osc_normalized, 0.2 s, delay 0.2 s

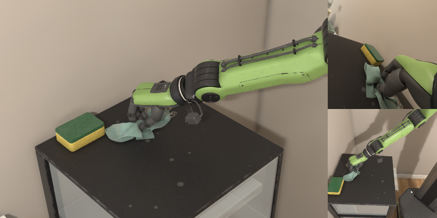R 512 -464 17, 28 -23 -93, 92 -23 33, 0, tips 18 42 123, 22 57 126, 4 48 126, -12 47 122. Camera 404 523 768, 4 -81 -58, -100 -4 -2

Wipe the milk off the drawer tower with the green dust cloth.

[-0.104, -0.237, 0.000, -0.007, 0.005, -0.069, 1.00, 0.000, 0.000, 0.000, 0.000, 0.000, 0.000, 0.000, 0.000, 0.000, 0.000, 0.000, 0.000]
